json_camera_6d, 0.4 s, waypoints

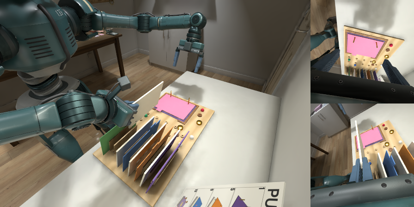R -71 7 480, 40 -4 92, 78 54 -32, 4. L 151 -185 743, -21 91 36, 79 37 -48, 110. Base. Camera 522, -2 -77 -63
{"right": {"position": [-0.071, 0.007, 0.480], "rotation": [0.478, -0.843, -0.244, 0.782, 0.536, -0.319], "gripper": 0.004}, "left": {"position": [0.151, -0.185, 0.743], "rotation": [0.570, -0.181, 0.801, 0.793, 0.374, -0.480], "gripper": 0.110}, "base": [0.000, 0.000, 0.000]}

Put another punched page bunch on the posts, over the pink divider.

{"right": {"position": [-0.010, -0.068, 0.530], "rotation": [0.540, -0.731, -0.417, 0.647, 0.677, -0.350], "gripper": 0.000}, "left": {"position": [0.151, -0.185, 0.743], "rotation": [0.570, -0.180, 0.802, 0.793, 0.374, -0.480], "gripper": 0.110}, "base": [0.000, 0.000, 0.000]}
